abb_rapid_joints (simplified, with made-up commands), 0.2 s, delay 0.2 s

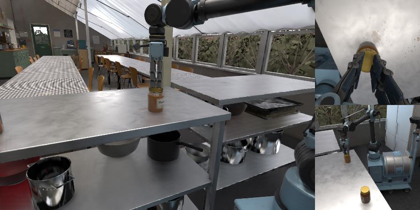R joints -55 5 97 -1 89 155, 600 477 126, 0 0 -100, 99 -17 0, 23. Camera -184 570 277, 95 -12 -30, -12 -99 2
MoveAbsJ [-54.6,5.4,96.6,-0.6,89.5,154.5], v10, fine, tool0;
g_MoveTo 22.7;

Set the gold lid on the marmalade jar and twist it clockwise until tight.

MoveAbsJ [-54.6,6.0,99.3,-0.5,89.5,159.0], v60, fine, tool0;
g_MoveTo 22.2;
